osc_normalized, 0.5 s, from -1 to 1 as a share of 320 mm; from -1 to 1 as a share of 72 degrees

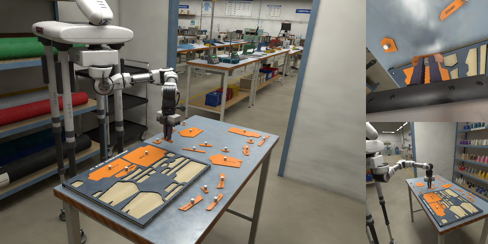R 671 127 75, 0 0 -100, 98 21 0, 11. Base. Camera 1651 -632 622, -71 61 -35, 64 77 6

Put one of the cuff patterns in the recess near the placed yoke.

[0.223, -0.317, 0.018, -0.004, 0.006, -0.460, 1.00, 0.000, 0.000, 0.000]
